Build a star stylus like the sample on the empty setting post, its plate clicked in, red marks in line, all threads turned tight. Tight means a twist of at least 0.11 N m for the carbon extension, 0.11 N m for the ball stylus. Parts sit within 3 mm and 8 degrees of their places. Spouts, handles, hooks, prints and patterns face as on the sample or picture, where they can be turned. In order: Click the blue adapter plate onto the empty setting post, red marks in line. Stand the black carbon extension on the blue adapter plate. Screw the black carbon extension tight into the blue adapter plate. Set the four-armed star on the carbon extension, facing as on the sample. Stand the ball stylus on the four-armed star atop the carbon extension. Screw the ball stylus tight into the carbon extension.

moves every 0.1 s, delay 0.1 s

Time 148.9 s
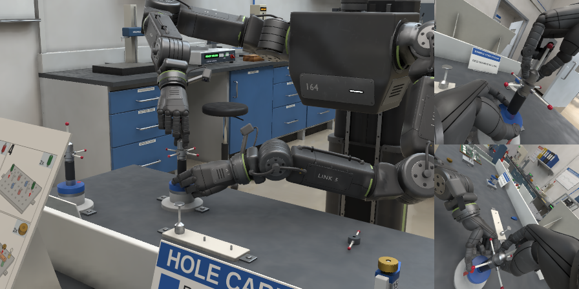C514 R480574535500600499511499401000t506530604i521549606m505538558r491534552l482534547e461510628 L482594534436541565572502570023t512486604i513436606m505463562r492466556l482467550e601590524

Rt510511496
Ri496487495
hold
Rt508513495
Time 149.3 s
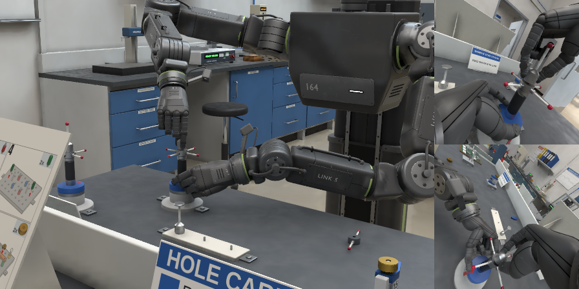C514 R480574535500600499511499401004t509528604i516550606m505538558r491534552l482534547e461510628 L482594534436541565572502570024t513486604i513436605m505463562r492466556l482467550e600590524

Rt504497500i499502500
Rt503494500i499505500 Lt499500500
Rt502495500i500505500
Rt496497500i504502500
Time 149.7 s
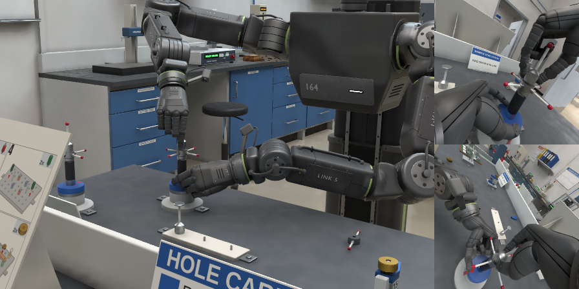C514 R480574535500600499511499401008t513525604i513553606m505538558r491534552l482534547e461510628 L482594534436541565572502570024t513486604i513436605m505463562r492466556l482467550e601590524

Rt490501500i509499500
Rt488505500i512495500
Rt491507499i508494499 Lt498500500
Rt499509499i502492498 Li492489498
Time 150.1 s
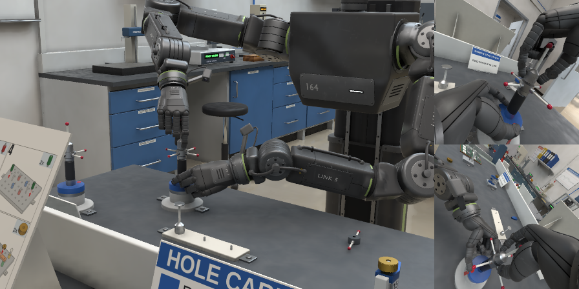C514 R480574535500600499511499401010t505524604i521554606m505538558r491534552l482534547e461510628 L482594535436541565572502570024t513486604i513436605m505463562r492466556l482467550e601590524

Rt506511499i495489497
Rt510513498i493486496
Rt510507499i494489497
Rt510507498
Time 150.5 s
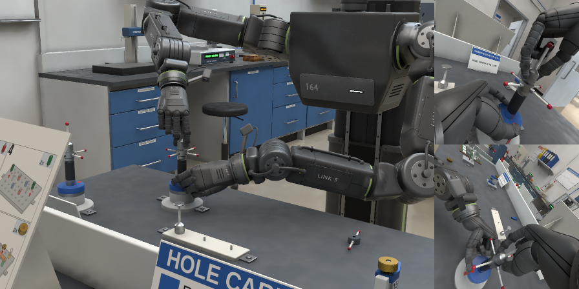C514 R480574535500600499511499401000t504532604i522549606m505538558r491534552l482534547e461510628 L482594535436541565572502570024t513485605i513435605m505463562r492466556l482467550e600590524

Rt510507498
Rt510509497i496489495
Li492489500
Rt510510496i496488494
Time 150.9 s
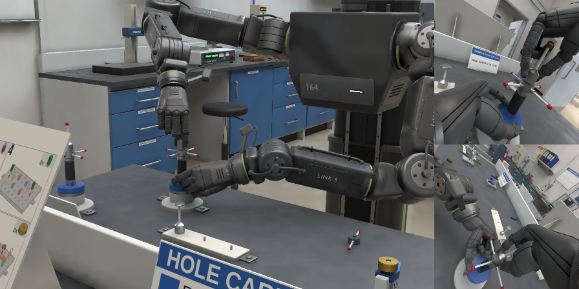C514 R480574535500600499511499401001t506530604i520549606m505538558r491534552l482534547e461510628 L482594535436541565572502570023t513485605i513435605m505463562r492466556l482467550e600590524

R500501500t510511496i497487495
Rt509512495 Li492489499
hold
Rt504498500i499501500
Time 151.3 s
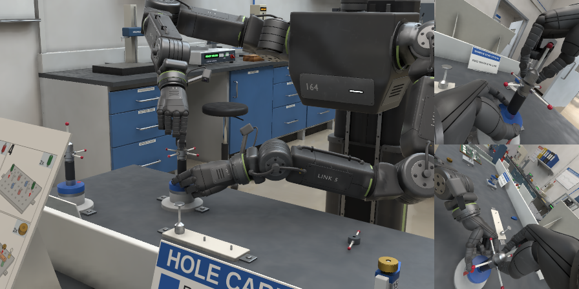C514 R480574535500600499511499401004t510528604i514551606m505538558r491534552l482534547e461510628 L482594534436541565572502570023t513486605i513436606m505463562r492466556l482467550e601590524

Rt504495500i499504500
Rt503495500i499505500
Rt499497500i502503500
Rt492500500i507500500
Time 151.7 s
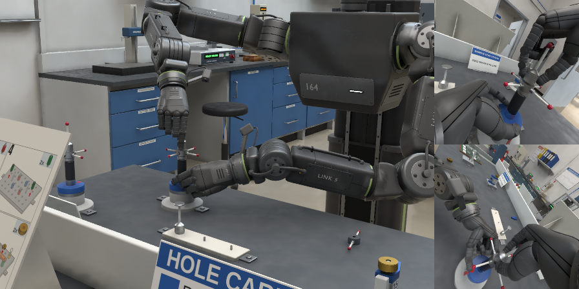C514 R480574535500600499511499401010t514524604i513554606m505538558r491534552l482534547e461510628 L482594534436541565572502570023t513486605i513436605m505463562r492466556l482467550e601590524

Rt488503500i511496500
Rt489505500i510495500
Rt495507500i504493499
Rt504510499i498490497
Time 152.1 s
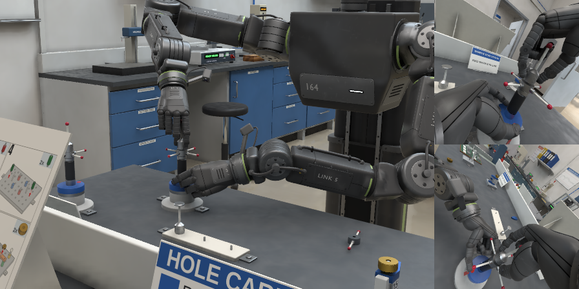C514 R480574535500600499511499401008t503525604i523552606m505538558r491534552l482534547e461510628 L482594535436541565572502570023t513485605i513436605m505463562r492466556l482467550e600590524

Rt510513498i494487496
Rt511509499
hold
Rt510508498i495489496
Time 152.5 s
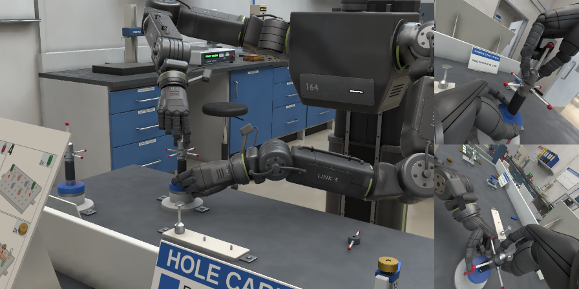C514 R480574535500600499511499401000t505531604i523548606m505538558r491534552l482534547e461510628 L482594534436541565572502570023t513485605i513436605m505463562r492466556l482467550e600590524

Rt510508497i494489495
Rt510509497
Rt510510496
Rt510512496i497488495
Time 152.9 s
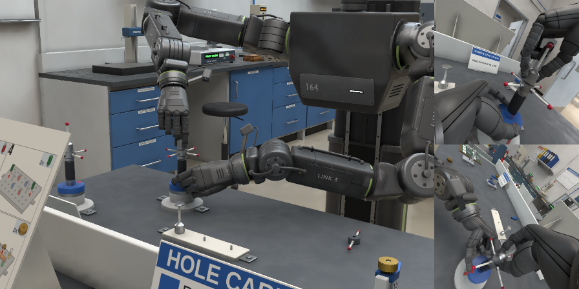C514 R480574535500600499511499401002t507529604i519550606m505538558r491534552l482534547e461510628 L482594534436541565572502570023t513485605i513436605m505463562r492466556l482467550e600590524

Ri498487495
Rt509513495
Rt504499500i498500500
Rt504497500i498503500
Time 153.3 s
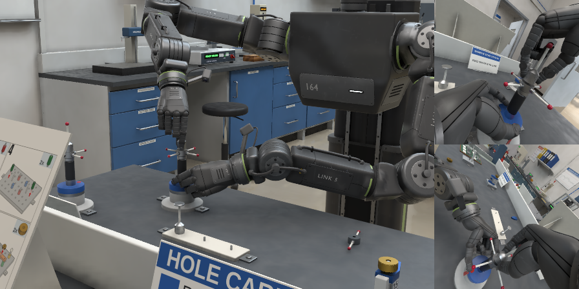C514 R480574535500600499511499401004t511528604i514551606m505538558r491534552l482534547e461510628 L482594534436541565572502570023t513485605i513436605m505463562r492466556l482467550e601590524

Rt503495500i498505500
Rt501496499i501503499
Rt495498499i506501499
Rt489502500i510498500
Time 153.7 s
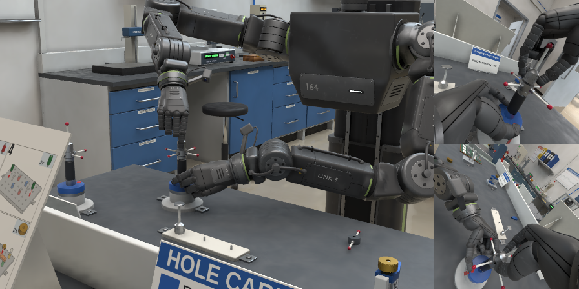C514 R480574535500600499511499401011t514523604i513555606m505538558r491534552l482534547e461510628 L482594535436541565572502570023t513485605i513436605m505463562r492466556l482467550e600590524

Rt488505500i511496500
Rt493507500i507494500
Rt501509499i500491498
Rt508512499i495488497
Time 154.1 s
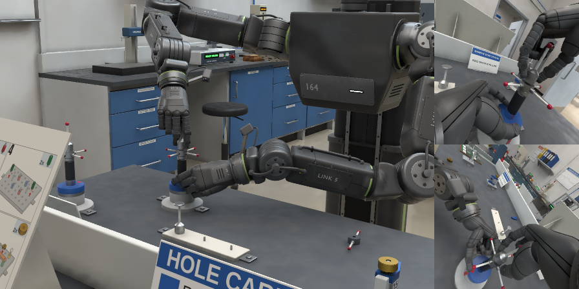C514 R480574535500600499511499401006t502526604i525551605m505538558r491534552l482534547e461510628 L482594535436541565572502570023t513485605i513436605m505463562r492466556l482467550e600590524

Rt510513498i493486496
Rt510508499i494489497 Lt499501499
hold
Rt510508497i495490495
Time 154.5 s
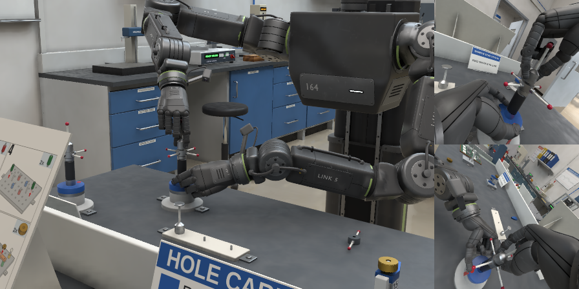C514 R480574535500600499511499401000t504531604i522548606m505538558r491534552l482534547e461510628 L482594535436541565572502570023t513485604i513436605m505463562r492466556l482467550e600590524

Rt511509497i496489495 Lt499500500
Rt510510496i496488494
Rt510511496
Rt509512495i497487495
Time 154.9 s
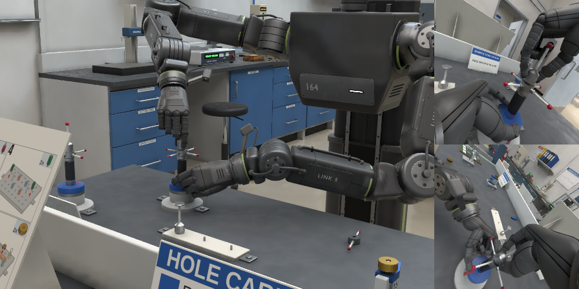C514 R480574535500600499511499401003t508528604i518550606m505538558r491534552l482534547e461510628 L482594534436541565572502570024t513486604i513436605m505463562r492466556l482467550e600590524

Li492489498
hold
Rt503498500i500502500 Lt498500501
Rt503495500i500504500
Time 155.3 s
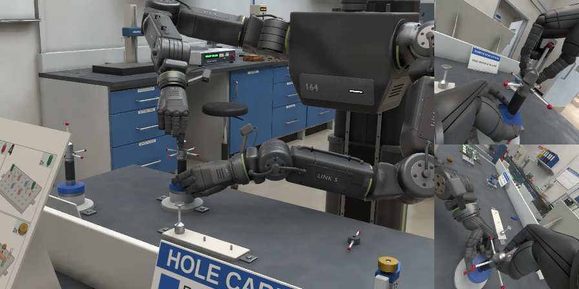C514 R480574535500600499511499401004t512527604i513551605m505538558r491534552l482534547e461510628 L482594535436541565572502570024t513486604i513436605m505463562r492466556l482467550e600590524

Rt502495500i500504500
Rt497497500i503503500
Rt491500500i508500500 Li492490500
Rt487504500i511496500
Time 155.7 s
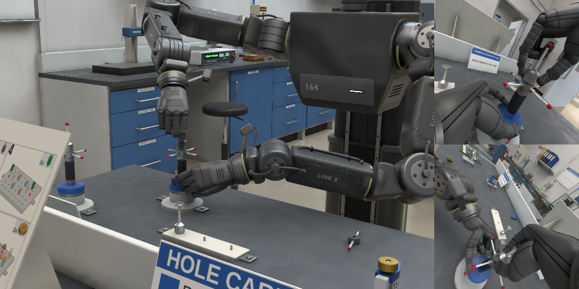C514 R480574535500600499511499401011t514523604i514555605m505538558r491534552l482534547e461510628 L482594535436541565572502570024t513486605i513435604m505463562r492466556l482467550e600590524

Rt490506500i509494500
Rt497508500i503492499
Rt506511499i497489497 Li492490499
Rt510513498i494487496
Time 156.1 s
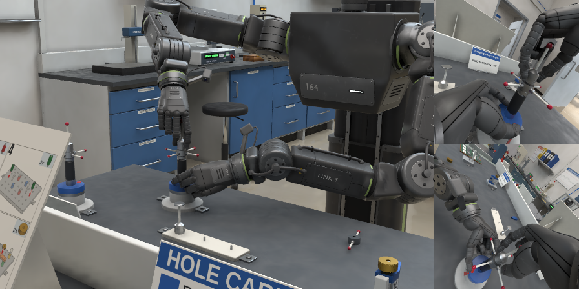C514 R480574535500600499511499401004t502527604i525550606m505538558r491534552l482534547e461510628 L482594535436541565572502570024t513486605i513436605m505463562r492466556l482467550e600590524

Rt511508498i494489496 Lt499500499
hold
hold
Rt510509497i495489495
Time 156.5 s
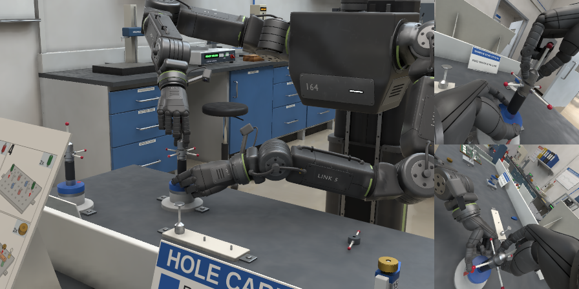C514 R480574535500600499511499401000t505531604i522549606m505538558r491534552l482534547e461510628 L482594535436541565572502570024t513486604i513436605m505463562r492466556l482467550e600590524

hold
Rt510511496i495488495 Lt498499500
Rt510512496
Rt509512495i498487495
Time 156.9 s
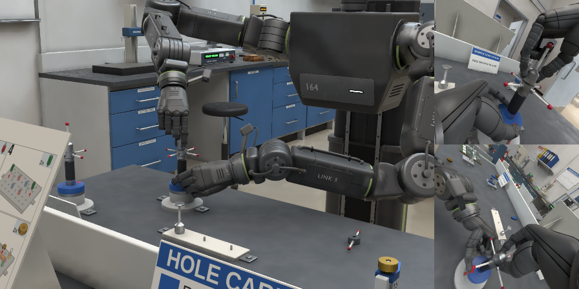C514 R480574535500600499511499401003t508529604i517550606m505538558r491534552l482534547e461510628 L482594534436541565572502570024t513486604i513436605m505463562r492466556l482467550e600590524

hold
Rt504499500i498501500
Rt504496500i499504500
Rt503495500i499505500
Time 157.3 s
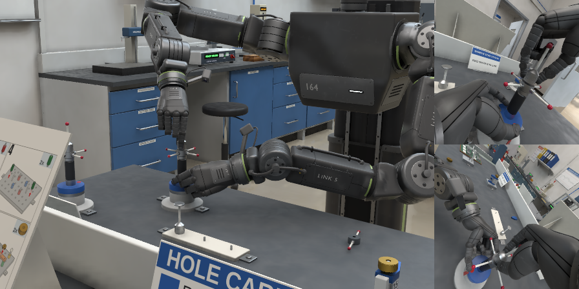C514 R480574535500600499511499401005t511527604i513551606m505538558r491534552l482534547e461510628 L482594534436541565572502570024t513486604i513436605m505463562r492466556l482467550e601590524

Rt500496500i502503500
Rt493499500i506501500
Rt488503500i510497500
Rt488506500i510495500
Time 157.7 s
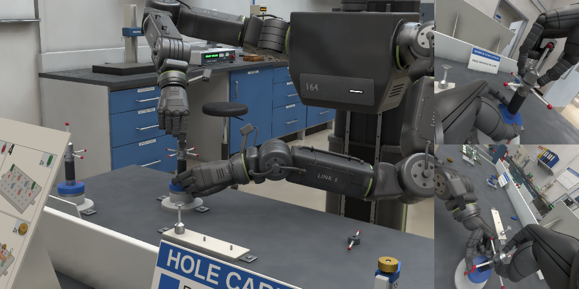C514 R480574535500600499511499401012t512522604i515555606m505538558r491534552l482534547e461510628 L482594535436541565572502570024t513486604i513436605m505463562r492466556l482467550e600590524

Rt494507500i506493499
Rt502510499i499491498
Rt509512498i495487496
Rt510512497i493487495
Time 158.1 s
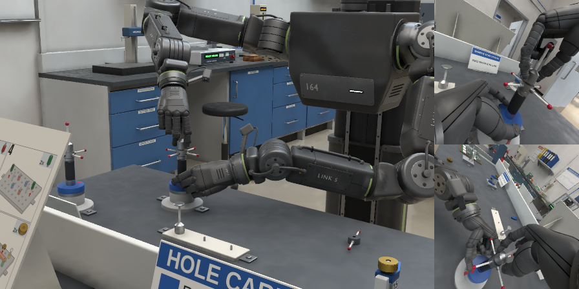C514 R480574535500600499511499401002t502529604i524549605m505538558r491534552l482534547e461510628 L482594535436541565572502570024t513486604i513436605m505463562r492466556l482467550e601590524

Rt511507498i495489496
Ri495490496
Rt510508498
Rt510509497i495489495
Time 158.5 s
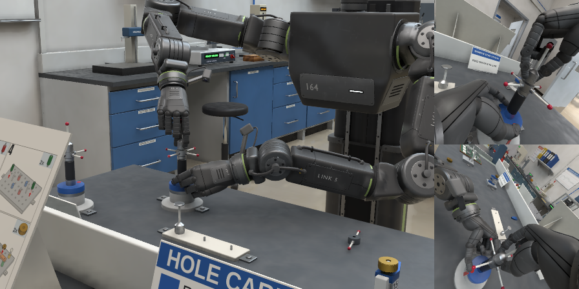C514 R480574535500600499511499401000t505531604i521549606m505538558r491534552l482534547e461510628 L482594534436541565572502570023t513486604i513436605m505463562r492466556l482467550e601590524

Rt510510496
Rt510511496i496488495
Rt510512496
hold
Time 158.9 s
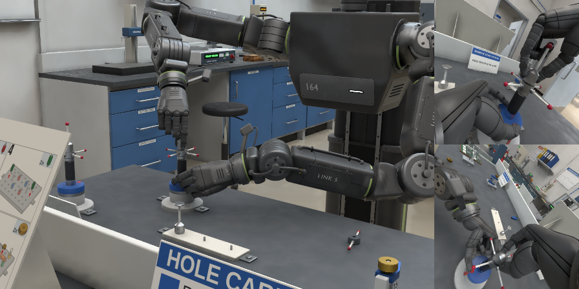C514 R480574535500600499511499401003t508528604i517550606m505538558r491534552l482534547e461510628 L482594534436541565572502570023t513486604i513436605m505463562r492466556l482467550e601590524

Rt508513495 Lt498499500
Rt504497500i498502500
Rt504494500i498505500
Rt502495500i499504500
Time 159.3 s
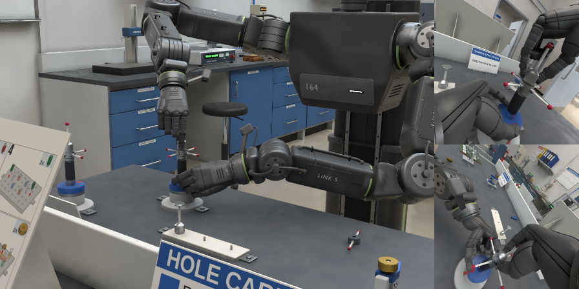C514 R479574535500600499511499401005t512527604i514551605m505538558r491534552l482534547e461510628 L482594534436541565572502570023t513486604i513436605m505463562r492466556l482467550e601590524

Rt496497500i504502500
Rt490501500i509499500
Rt487505500i511496500
Rt491507500i508494500 Lt499499500
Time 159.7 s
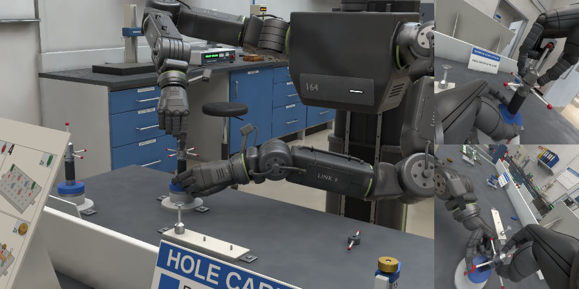C514 R480574535500600499511499401011t510522604i517554606m505538558r491534552l482534547e461510628 L482594535436541565572502570023t513485604i513436605m505463562r492466556l482467550e600590524

Rt499509499i502492498
Rt507512498i496488497
Rt510513497i493486495
Rt510507499i494489497
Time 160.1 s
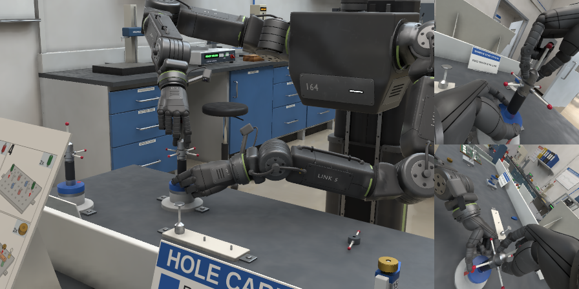C514 R480574535500600499511499401000t503531604i524548605m505538558r491534552l482534547e461510628 L482594535436541565572502570023t513485604i513436605m505463562r492466556l482467550e600590524

Rt510507499
R499501500t510507498i496490496
Rt510509497i496489495
Rt511510496
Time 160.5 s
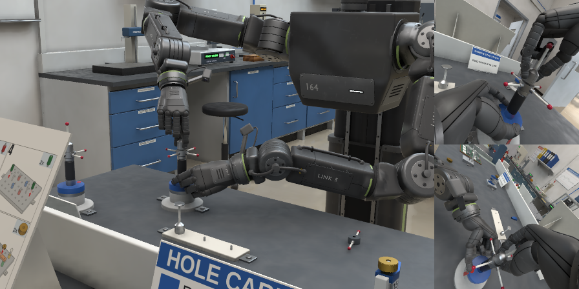C514 R480574535500600499512499401001t506530604i521549606m505538558r491534552l482534547e461510628 L482594535436541565572502570023t513485605i513436605m505463562r492466556l482467550e600590524

Ri496488495
Rt510511496
Ri498487495
Rt508513495
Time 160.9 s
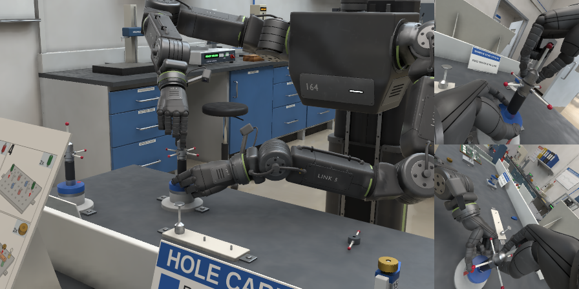C514 R480574535500600499511499401004t510528604i515550606m505538558r491534552l482534547e461510628 L482594535436541565572502570023t513485605i513436605m505463562r492466556l482467550e601590524

Rt504498500i499501500 Lt498500500
Rt503495500i498504500
Rt503495500i499505500
Rt498497500i502503500
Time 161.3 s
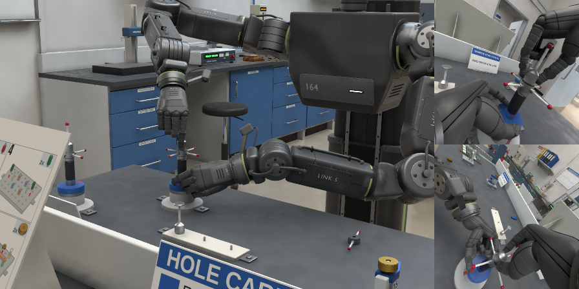C514 R480574535500600499511499401007t513525604i513552606m505538558r491534552l482534547e461510628 L482594535436541565572502570024t513486605i513436605m505463562r492466556l482467550e601590524

Rt492500500i507500500 Lt499500500
Rt488503500i511496500
Rt489505500i510495500
Rt496507500i505493499
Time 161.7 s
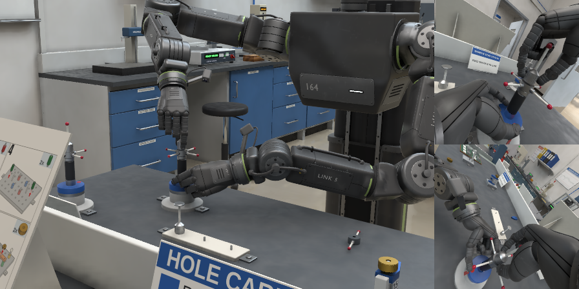C514 R480574535500600499511499401010t507523604i519554606m505538558r491534552l482534547e461510628 L482594535436541565572502570024t513486605i513436605m505463562r492466556l482467550e600590524

Rt504511499i498490497
Rt509513498i493487496
Rt511509498
Lt499499500i493490499
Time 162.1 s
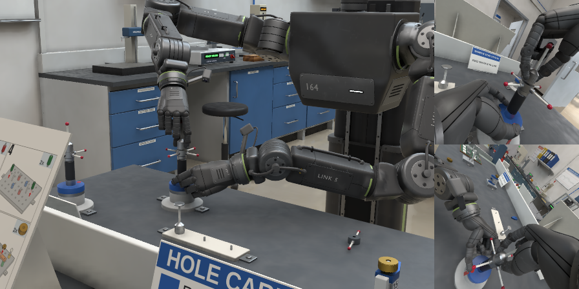C514 R480574535500600499511499401000t504531604i524548605m505538558r491534552l482534547e461510628 L482594535436541565572502570024t513486605i513436605m505463562r492466556l482467550e600590524

Rt510507498i496490496
Rt510509497i496489495
hold
Rt509511496i496488495
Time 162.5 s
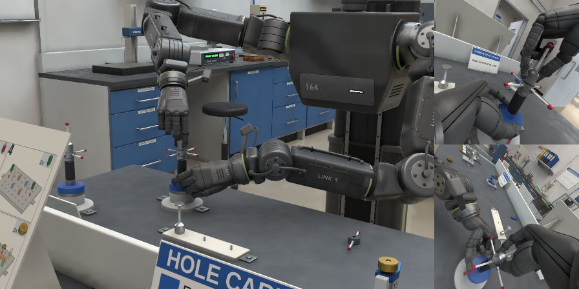C514 R480574535500600499511499401002t507529604i520550606m505538558r491534552l482534547e461510628 L482594534436541565572502570023t513485605i513436605m505463562r492466556l482467550e600590524

Rt509512496
Rt509512495
Ri499487495
Rt504499500i498500500 Li492490500
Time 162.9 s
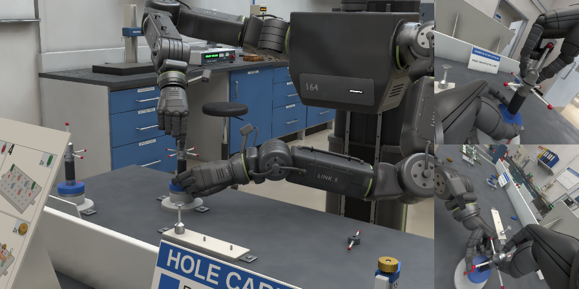C514 R480574535500600499511499401004t510528604i515551606m505538558r491534552l482534547e461510628 L482594534436541565572502570023t513485605i513436605m505463562r492466556l482467550e600590524

Rt503497500i498503500
Rt503495500i499505500
Rt501496499i501503499 Lt498500500i492490499
Rt495498500i506502500
